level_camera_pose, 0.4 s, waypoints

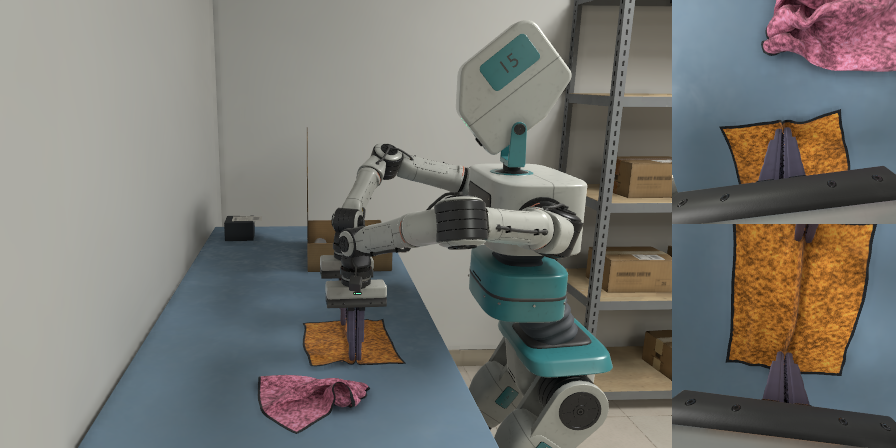R 28 595 1410, 0 100 0, -100 0 -9, 2. L 45 595 1218, 0 100 0, -100 0 -10, 2. Base. Camera 611, 0 24 97, 100 0 0
R507649603500600500400500491002 L511649554500600500400500490002 B500500500

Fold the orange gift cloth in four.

R506643603500600500400500491002 L510643554500600500400500491000
